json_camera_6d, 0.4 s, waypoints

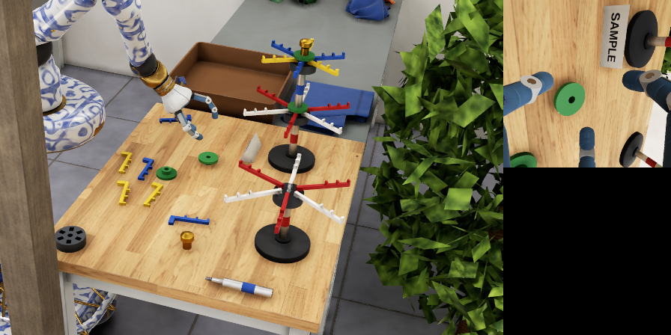R -145 -120 2054, 60 67 44, 62 -5 -78, 77, tips 0 -45 146, 41 23 146, -40 23 146. Base. Camera 1132, 7 -83 -55
{"arm": {"position": [-0.145, -0.120, 2.054], "rotation": [0.498, -0.745, 0.444, 0.622, -0.050, -0.781], "gripper": 0.077, "thumb": [0.000, -0.045, 0.146], "index": [0.041, 0.023, 0.146], "middle": [-0.040, 0.023, 0.146]}, "base": [0.000, 0.000, 0.000]}

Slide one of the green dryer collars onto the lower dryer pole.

{"arm": {"position": [-0.134, -0.108, 2.038], "rotation": [0.292, -0.762, 0.578, 0.885, -0.015, -0.466], "gripper": 0.077, "thumb": [0.000, -0.047, 0.146], "index": [0.041, 0.023, 0.146], "middle": [-0.040, 0.023, 0.146]}, "base": [0.000, 0.000, 0.000]}
